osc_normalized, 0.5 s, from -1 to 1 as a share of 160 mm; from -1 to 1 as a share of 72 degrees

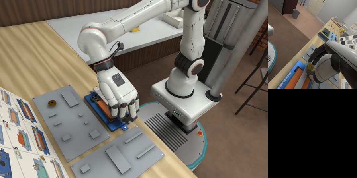R 528 53 69, 0 2 -100, -13 99 2, 31, tips 21 40 177, 34 92 178, 9 92 178, -14 58 93, -30 56 84. Base. Camera 837 396 616, -53 -52 -67, -77 63 12

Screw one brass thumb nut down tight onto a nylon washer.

[0.000, -0.001, 0.002, 0.000, -0.001, -0.017, 0.69, 0.005, 0.014, 0.001, 0.001, -0.050, 0.001, 0.000, -0.056, 0.001, 0.000, 0.000, 0.000, 0.000, 0.000, 0.000, 0.000, 0.000, 0.000]
